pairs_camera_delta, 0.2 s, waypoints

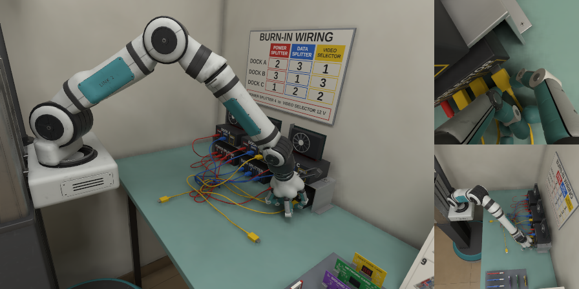R 257 202 849, 34 74 58, -74 59 -31, 39, tips 0 28 100, 15 -2 144, 16 22 108, -16 22 108, -16 -1 144. Base. Camera 1305, 6 -93 -36

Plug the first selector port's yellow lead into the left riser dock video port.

position x=+1 y=-1 z=+1 grip=-1 thumb thumb_x=+0 thumb_y=+0 thumb_z=+0 index index_x=-18 index_y=+1 index_z=-11 middle middle_x=+0 middle_y=+0 middle_z=+0 ring ring_x=+0 ring_y=+0 ring_z=+0 little little_x=+18 little_y=+1 little_z=-10 | base forward=+0 left=+0 turn_left=+0.0
